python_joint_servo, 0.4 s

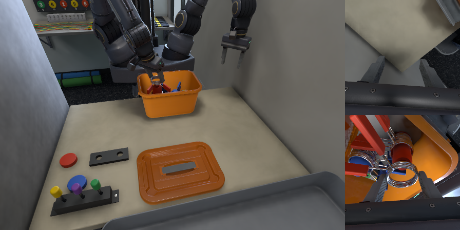R joints -29 31 -10 126 13 37 65, 291 -36 152, -22 31 -92, -82 -58 1, 59. L joints 13 10 3 118 -26 51 -48, 360 302 207, 0 0 -100, -81 -59 0, 65. Torso joints 526. Base. Camera 1025 -210 557, -72 25 -64, 32 95 1
right.servo_j([-0.509, 0.539, -0.177, 2.192, 0.235, 0.653, 1.139])
right.gripper.move(0.059)
left.servo_j([0.230, 0.170, 0.049, 2.062, -0.453, 0.898, -0.840])
left.gripper.move(0.065)
torso.move(0.526)
base.move(0.000, 0.000, 0.000)

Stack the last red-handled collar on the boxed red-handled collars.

right.servo_j([-0.521, 0.549, -0.178, 2.228, 0.226, 0.567, 1.132])
right.gripper.move(0.053)
